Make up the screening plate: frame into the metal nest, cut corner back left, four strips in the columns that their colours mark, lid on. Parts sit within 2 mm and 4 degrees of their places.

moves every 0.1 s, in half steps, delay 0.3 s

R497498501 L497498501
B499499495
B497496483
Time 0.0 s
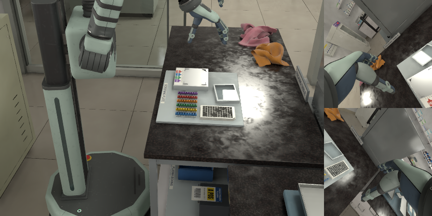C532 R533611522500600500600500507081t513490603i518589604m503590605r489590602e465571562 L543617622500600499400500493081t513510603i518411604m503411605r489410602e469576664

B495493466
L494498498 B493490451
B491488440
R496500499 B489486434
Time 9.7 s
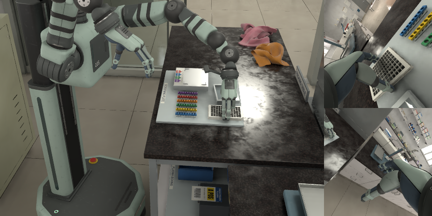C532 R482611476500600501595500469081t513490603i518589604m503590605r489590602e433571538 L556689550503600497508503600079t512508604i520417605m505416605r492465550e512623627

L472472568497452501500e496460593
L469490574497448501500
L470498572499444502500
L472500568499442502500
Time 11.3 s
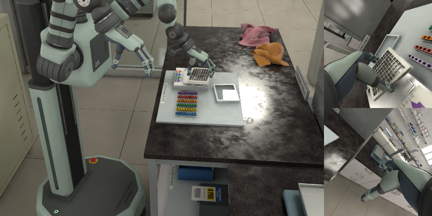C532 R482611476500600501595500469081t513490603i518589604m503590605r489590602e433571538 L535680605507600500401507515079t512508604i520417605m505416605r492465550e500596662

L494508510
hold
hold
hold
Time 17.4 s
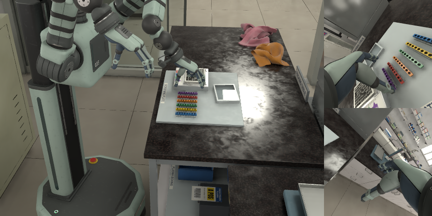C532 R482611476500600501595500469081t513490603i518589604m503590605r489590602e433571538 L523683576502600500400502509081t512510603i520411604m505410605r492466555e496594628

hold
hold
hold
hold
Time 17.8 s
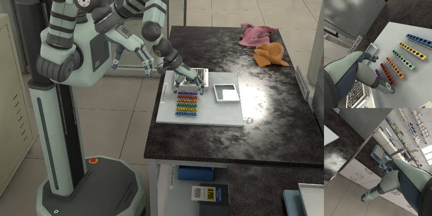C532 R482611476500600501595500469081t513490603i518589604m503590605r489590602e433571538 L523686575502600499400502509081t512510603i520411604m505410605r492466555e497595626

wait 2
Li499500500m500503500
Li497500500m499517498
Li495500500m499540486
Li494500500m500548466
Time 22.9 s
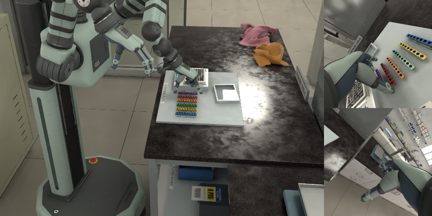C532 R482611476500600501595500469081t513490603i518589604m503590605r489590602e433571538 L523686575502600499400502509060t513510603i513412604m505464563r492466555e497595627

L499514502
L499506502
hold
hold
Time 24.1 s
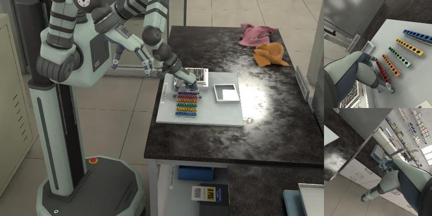C532 R482611476500600501595500469081t513490603i518589604m503590605r489590602e433571538 L523691575501600498400501509060t513510603i513412604m505464563r492466555e498597625

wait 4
Lt500495502i500502501
Lt500490502i500505501
Li500508501
Lt500494500
Lt500499500i500503501m500500499
Lt500497501i500504501m500500498r500500499
Lt500495501i500505501m500500497r500500498
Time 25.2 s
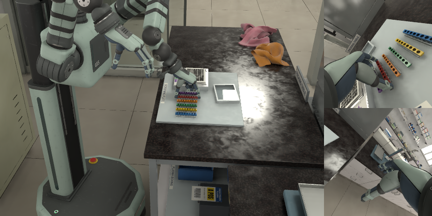C532 R482611476500600501595500469081t513490603i518589604m503590605r489590602e433571538 L523691575501600498400501509051t513504604i513417605m505464563r492466555e498597625

Lt500493501i500506501
Lm500500497r500500498
L499484502r500500498
L499468504
L502448518
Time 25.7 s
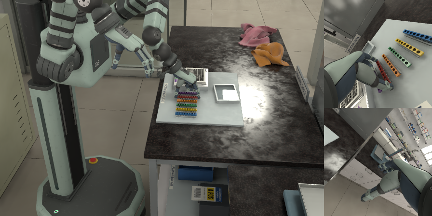C532 R482611476500600501595500469081t513490603i518589604m503590605r489590602e433571538 L523691575501600498400501509050t513504604i513418605m505464560r492466553e498597625

L505434536
L510448562
L517474584e506490590
L520492593e511504599
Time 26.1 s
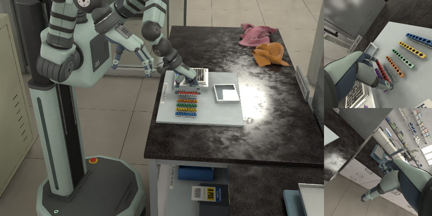C532 R482611475500600501595500469081t513490603i518589604m503590605r489590602e433571538 L523683577501600498400501509050t513503604i513417605m505464558r492466552e495591632

L520498598501500503500
L520500598
L519502595
L518504593
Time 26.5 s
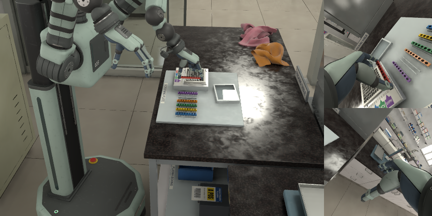C532 R482611476500600501595500469081t513490603i518589604m503590605r489590602e433571538 L527677595501600498400501509050t513503604i513417605m505464558r492466552e496590653

L516508586
L511516560
L505522532e507530533
L502518511e510520512
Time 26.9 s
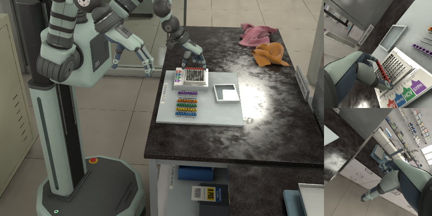C532 R482611476500600501595500469081t513490603i518589604m503590605r489590602e433571538 L532678615501600499400501509050t513503604i513417605m505464558r492466552e494595675

hold
hold
hold
hold
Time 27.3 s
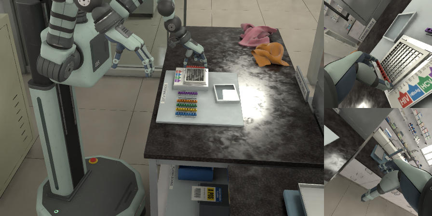C532 R482611476500600501595500469081t513490603i518589604m503590605r489590602e433571538 L534682622501600499400501509050t513503604i513417605m505464558r492466552e495599679

hold
hold
L499498497
hold
hold
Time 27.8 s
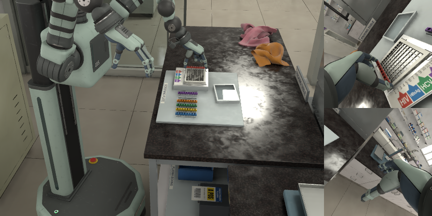C532 R482611476500600501595500469081t513490603i518589604m503590605r489590602e433571538 L534682622501600499400501509050t513503604i513417605m505464558r492466552e495599679

hold
L494498500502498501500
L492496499504496501500
L494498498
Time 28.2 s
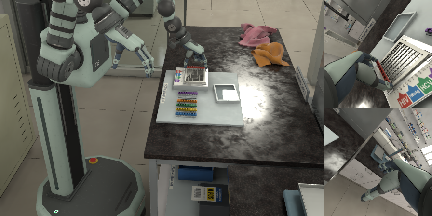C532 R482611476500600501595500469081t513490603i518589604m503590605r489590602e433571538 L534682621501600499400501509050t513503604i513417605m505464558r492466552e495599679

L498502499
L497506501
L497506501
L497508501
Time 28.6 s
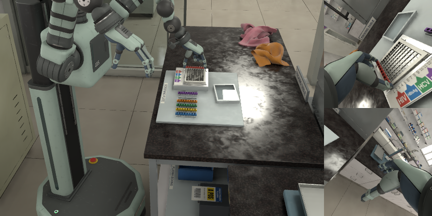C532 R482611476500600501595500469081t513490603i518589604m503590605r489590602e433571538 L533682621500600501400500507050t513503604i513417605m505464558r492466552e495598676

L497508501
hold
hold
L501496503501500503500
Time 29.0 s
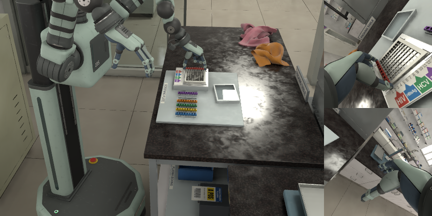C532 R482611476500600501595500469081t513490603i518589604m503590605r489590602e433571538 L533683621501600500400500507050t513503604i513417605m505464558r492466552e496598676

L503492503501502503500
hold
L499496502
hold
hold
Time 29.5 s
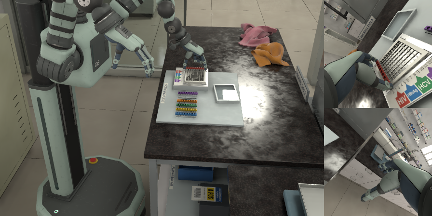C532 R482611476500600501595500469081t513490603i518589604m503590605r489590602e433571538 L534682621499600501400499508050t512503604i513417605m505464558r492466552e495598677

L497498501499500497500
L497498501500500496500
L497502501
L497506501
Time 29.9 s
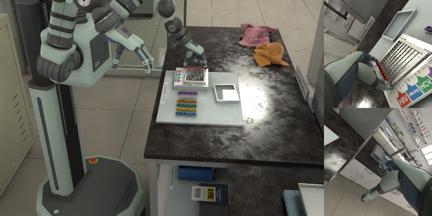C532 R482611476500600501595500469081t513490603i518589604m503590605r489590602e433571538 L534682621500600501400499508050t512503604i513417605m505464558r492466552e495598677

L499508502
L500506500
hold
hold
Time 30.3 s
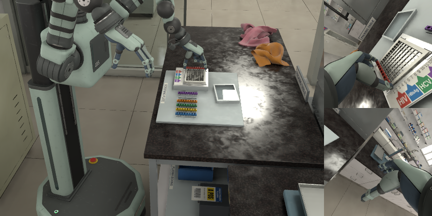C532 R482611476500600501595500469081t513490603i518589604m503590605r489590602e433571538 L534683622501600501400501508050t512503604i513417605m505464558r492466552e496598677

hold
Lt500497500i500503500
L497500501t499500500i500501500
Lt500501500i500499500
hold
Lt500501500i500499500
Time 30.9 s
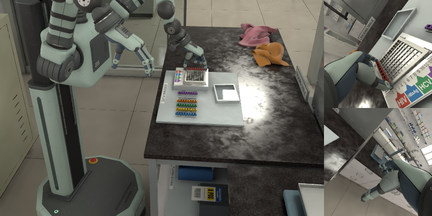C532 R482611476500600501595500469081t513490603i518589604m503590605r489590602e433571538 L534684622501600501400501508051t512504604i513417605m505464558r492466552e496599676

Li500499500
Lt500504499i500496499
Lt500505499i500495499m500500502r500500502
Li500497499m500500503r500500503
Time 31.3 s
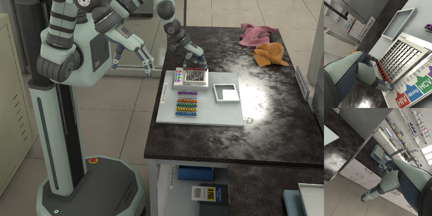C532 R482611476500600501595500469081t513490603i518589604m503590605r489590602e433571538 L534684622501600501400501508053t512505604i513415605m505464558r492466552e496599676

Lm500500503
Lm500500502r500500502
hold
Lt501500500m500500501
